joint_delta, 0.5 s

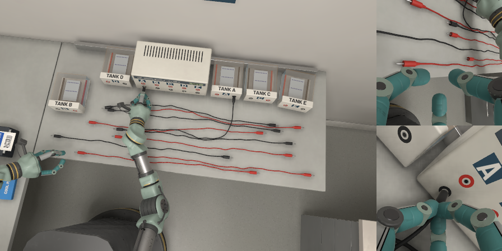R joints 47 8 -35 65 10 -50 119, 793 -116 41, 91 6 -41, 20 -93 31, 0, tips 0 -8 146, 3 2 144, -7 3 145. L joints 82 63 -92 131 72 -45 -140, 476 144 131, 48 -60 -64, 41 -50 77, 26, tips 0 21 147, 18 -10 147, -18 -10 146. Torso joints 311. Base. Camera 372 -369 1242, 25 3 -97, 12 -99 0

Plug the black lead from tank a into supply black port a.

R519492497458495527493500t500506497i495498497m508497496 L500498499495503502496499t500500500i500500500m499499500
